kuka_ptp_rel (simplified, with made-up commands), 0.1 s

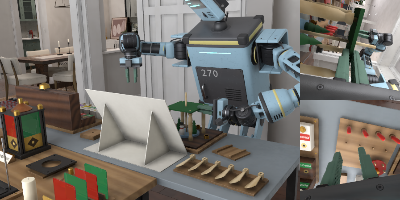R joints 109 89 -72 131 99 -100 20, 330 -400 232, 1 0 -100, -39 92 0, 30. L joints 91 55 -104 113 15 33 -45, 393 58 152, 0 -100 0, 0 0 100, 6. Torso joints 437. Base. Camera 1658 788 551, -76 -61 -24, -62 78 -4

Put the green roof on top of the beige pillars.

L: PTP_REL {A1 -0.45, A2 -0.19, A3 0.06, A4 -0.40, A5 -0.08, A6 0.20, A7 -0.28}
L: GRIP(0.4)
